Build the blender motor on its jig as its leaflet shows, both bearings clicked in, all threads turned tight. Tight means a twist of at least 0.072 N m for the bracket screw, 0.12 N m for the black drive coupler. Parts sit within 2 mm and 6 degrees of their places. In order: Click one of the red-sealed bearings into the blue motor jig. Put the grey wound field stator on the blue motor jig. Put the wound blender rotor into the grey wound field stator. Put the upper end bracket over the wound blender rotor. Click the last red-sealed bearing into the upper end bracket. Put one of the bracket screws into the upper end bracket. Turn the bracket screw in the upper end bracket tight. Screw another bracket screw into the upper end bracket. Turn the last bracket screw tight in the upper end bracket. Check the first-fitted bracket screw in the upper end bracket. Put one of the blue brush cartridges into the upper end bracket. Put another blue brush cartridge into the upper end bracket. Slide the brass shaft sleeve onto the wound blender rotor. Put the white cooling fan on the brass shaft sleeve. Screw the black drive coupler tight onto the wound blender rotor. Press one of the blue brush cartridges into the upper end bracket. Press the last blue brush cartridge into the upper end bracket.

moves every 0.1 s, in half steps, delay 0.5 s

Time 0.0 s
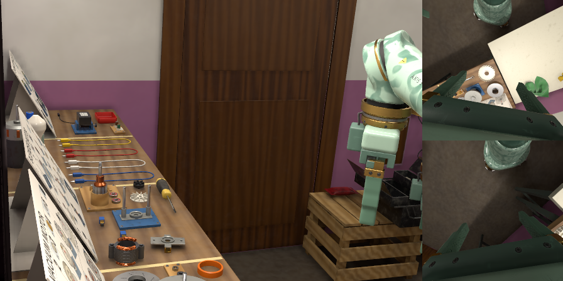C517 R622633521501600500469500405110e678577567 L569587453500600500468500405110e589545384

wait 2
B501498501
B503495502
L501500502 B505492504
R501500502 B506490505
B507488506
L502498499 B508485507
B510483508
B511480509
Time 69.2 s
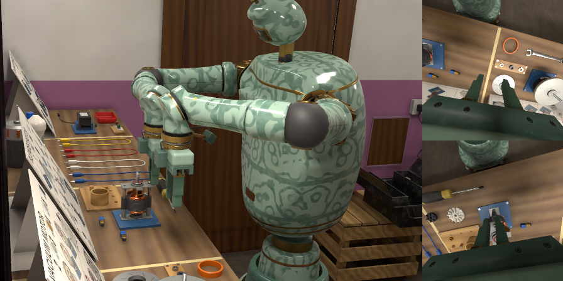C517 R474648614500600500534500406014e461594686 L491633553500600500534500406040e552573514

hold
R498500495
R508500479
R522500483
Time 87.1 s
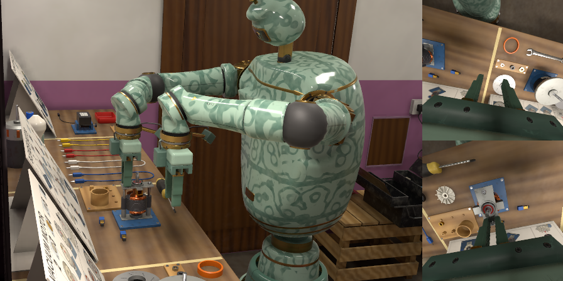C517 R457648608500600500534500406013e462596680 L490633553500600500534499406040e552573515

R534500494
R527500514
R505500526
R479500522e495512524
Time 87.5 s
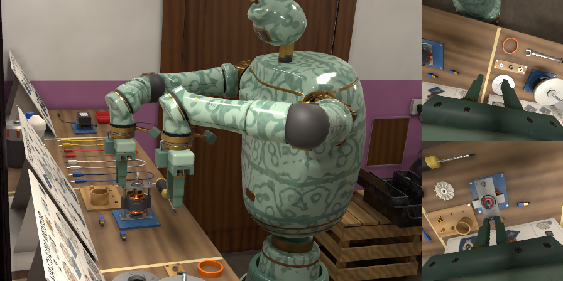C517 R453648606501600500534500406012e463596677 L490633553500600499534499406040e552573514

R465498508
R474500490
R496500477
R522500483
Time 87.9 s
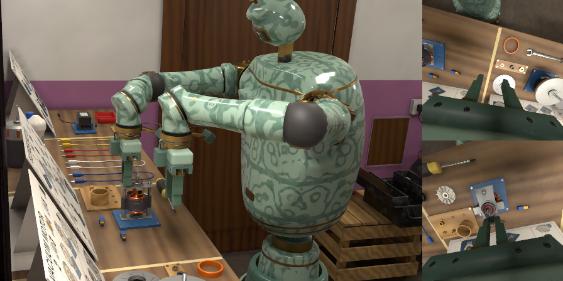C517 R457648608500600500535500406014e462596680 L490633553500600500534500406040e552573515

R534498494
R525498514
R505496526
R479498522
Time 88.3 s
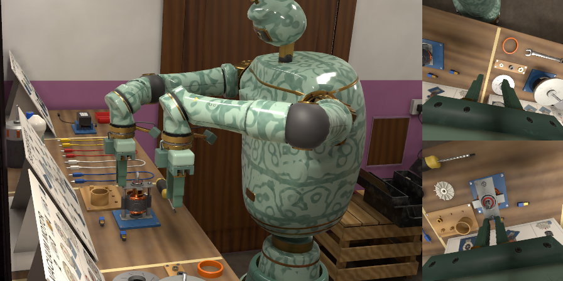C517 R453648605501600500534500406012e463597677 L490633553500600499534499406040e552573514

R467500509
R476500491
R496500477
R520500482
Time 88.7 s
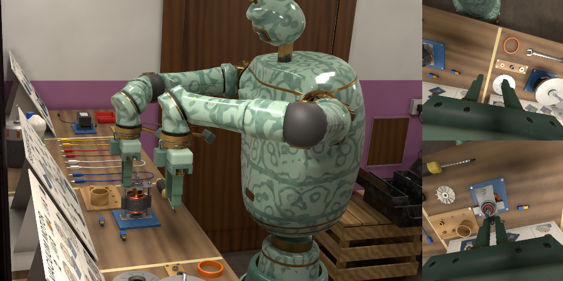C517 R457648608500600500534500406013e462596680 L490633553500600500534499406040e552573515

R534498494
R525498514
R505498526
R479500522
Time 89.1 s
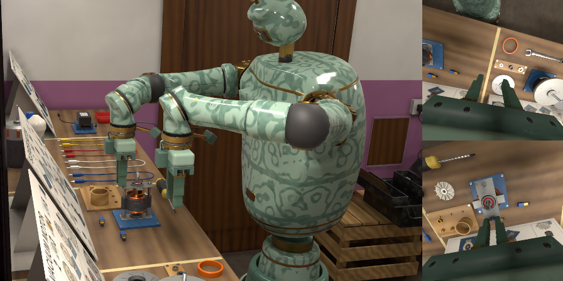C517 R453648605500600500534500406012e463597677 L490633553500600499534499406040e552573514

R467500509
R474500490e506508483
R496500477
R522500483
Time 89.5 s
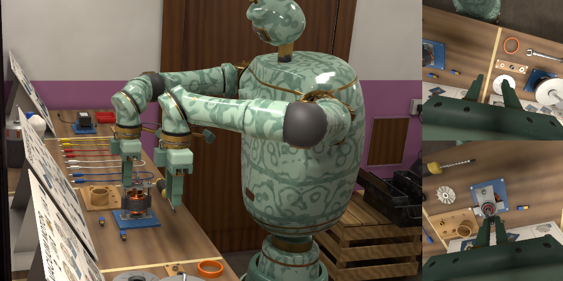C517 R457647608500600500534500406013e462596680 L490633553500600500534499406040e552573515

R536498495
R529498507
R511498511498494499500
R493498506498462499500
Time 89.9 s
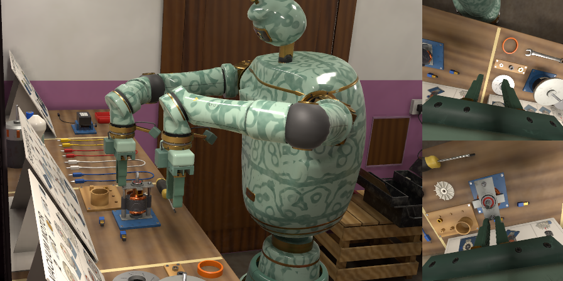C517 R453648605501600500534500406012e463597677 L490633553500600499534499406040e552573514

R485500499500426500500
R489500496500408500500
R499500497500410500500e507530492
R502498501500442500500
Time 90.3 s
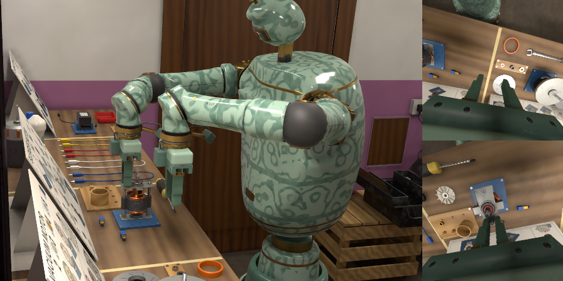C517 R457648607499600500536501407012e463597678 L490633553500600499534499406040e552573515

R502500501500478500488
hold
hold
hold
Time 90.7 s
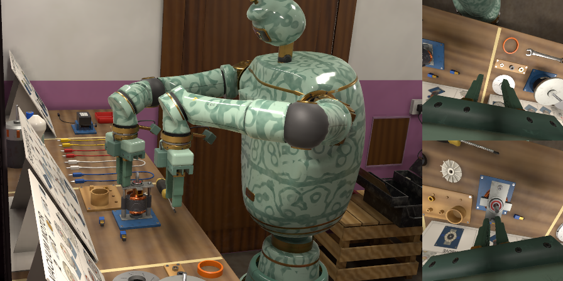C517 R455648606500600500581500442012e464601677 L490633553500600499534499406040e552573514

hold
hold
R499500502500522500500
R499500502500542500500
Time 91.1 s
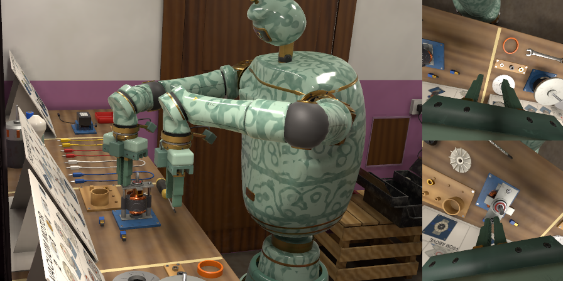C517 R456648606500600500587500450007e464603677 L490633553500600499534499406040e552573514

R499500502500550500500
R499500502500552500500
R499500502500552500500
R499500504500552500500
R499500504500552500500
R499500504500552500500
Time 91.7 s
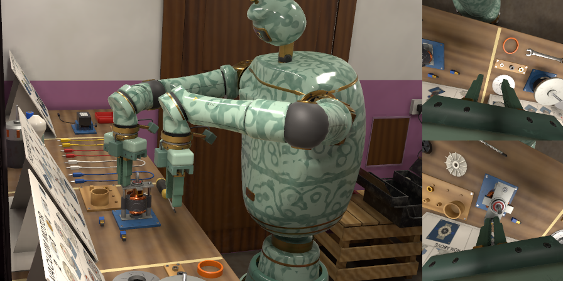C517 R455648606500600500575500434007e464600678 L490633553500600499534499406040e552573515

R499500504500552500500e497492501
R499500504500552500500
R499500504500552500500
R499500504500548500500
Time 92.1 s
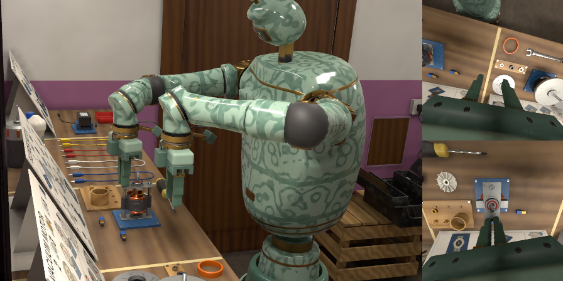C517 R455648606500600500546500411007e463597678 L490633553500600499534499406040e552573514

R499500502502532501500
hold
hold
R499498502
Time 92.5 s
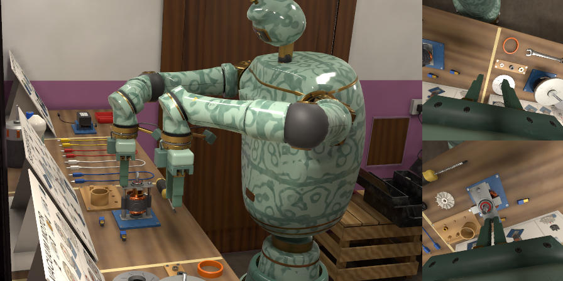C517 R455648606500600500510500401007e462595679 L490633553500600499534499406040e552573514

R499498502500500500510
R499498502500500500505
hold
hold
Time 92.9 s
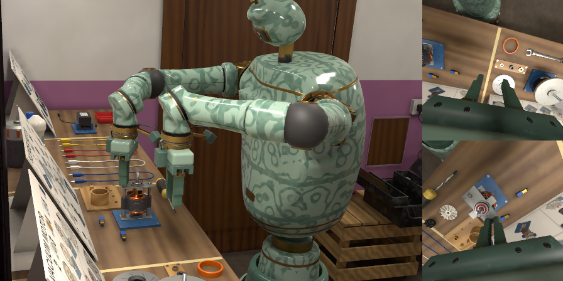C517 R455648607500600500491500400007e462593678 L490633553500600499534499406040e552573514

R502500501500492500500
R503500499500452500500
R500500500500416500500
R498500506500432500500
